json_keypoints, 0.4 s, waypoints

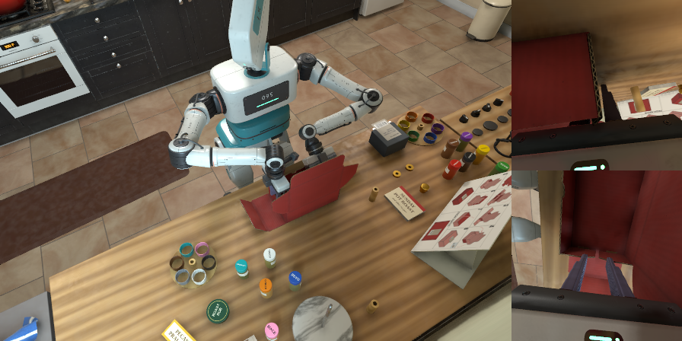R 446 -133 85, -2 2 -100, 100 -3 -2, 41. L 496 107 27, 78 3 -62, -2 100 3, 20. Base. Camera 1053 -449 1166, -56 22 -80, 46 89 -7
{"right": {"points": [448.2, -135.2, 205.4, 415.1, -132.5, 86.1, 476.5, -134.1, 84.8]}, "left": {"points": [402.4, 103.1, 101.8, 496.0, 126.5, 27.7, 496.7, 86.5, 26.7]}, "base": [0.0, 0.0, 0.000]}

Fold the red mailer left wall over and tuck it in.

{"right": {"points": [449.5, -135.2, 194.5, 414.3, -133.8, 75.6, 477.0, -135.4, 73.5]}, "left": {"points": [403.3, 110.2, 87.2, 497.7, 133.6, 14.2, 498.3, 94.0, 13.0]}, "base": [-0.1, 0.2, 0.001]}
